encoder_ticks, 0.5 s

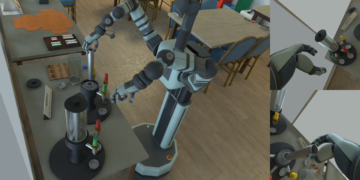R joints 151 36 54 100 66 -15 -28, 528 -214 1216, 0 1 -100, 100 -2 0, 28, tips 12 19 104, 20 59 105, 5 61 105, -8 36 47. L joints 153 30 36 69 50 -46 -63, 571 275 1286, -1 0 -100, -93 37 1, 55, tips 13 -5 104, 20 -73 105, 6 -73 106, -8 -34 55. Torso joints 773. Base. Camera 929 827 1939, -45 -60 -66, -87 47 16
3766,2458,2659,3182,2796,1877,1729,28,12,19,104,20,59,105,5,61,105,-8,36,47,3789,2388,2460,2834,2622,1525,1327,55,13,-5,104,20,-73,105,6,-73,106,-8,-34,55,773,0,0,2048

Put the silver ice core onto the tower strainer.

3723,2465,2675,3222,2777,1931,1751,13,13,34,100,20,53,104,5,52,102,-8,35,48,3791,2389,2460,2835,2623,1525,1327,56,13,-5,104,20,-73,105,6,-73,106,-8,-34,55,772,0,0,2048
